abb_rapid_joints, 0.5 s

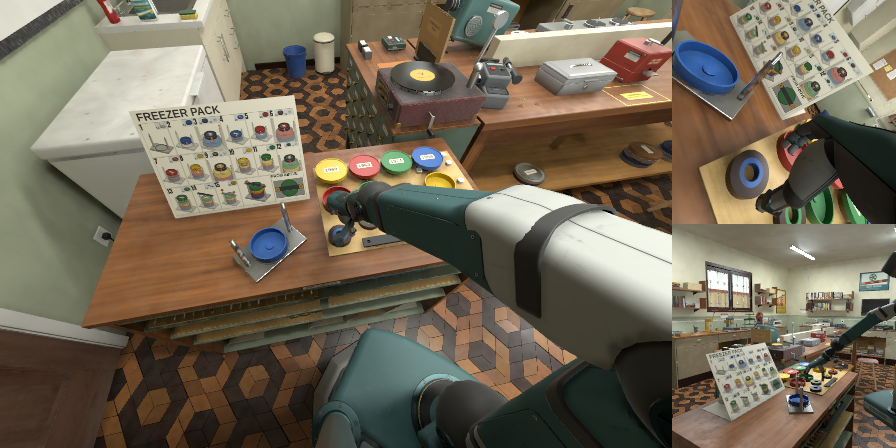R joints -53 2 128 11 -13, 330 375 893, 13 -5 -99, 45 89 1, 73, tips 15 3 125, 21 91 125, 4 91 126. Torso joints 481. Base. Head 30 56. Camera 2 208 1421, 49 28 -83, 49 -87 0
MoveAbsJ [-53.3,2.4,128.3,10.9,-12.7], vmax, fine, tool0;
g_MoveTo 72.7;
Set_thumb [14.6,3.0,124.8];
Set_index [20.8,90.6,125.4];
Set_middle [4.2,90.6,125.5];
Set_torso [481.0];
Set_base [0.0,0.0,0.0];
Set_head [29.7,55.9];

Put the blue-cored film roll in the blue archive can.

MoveAbsJ [-53.9,5.1,131.6,6.1,-0.3], vmax, fine, tool0;
g_MoveTo 73.2;
Set_thumb [14.6,2.6,124.8];
Set_index [20.8,90.9,125.4];
Set_middle [4.3,90.9,125.6];
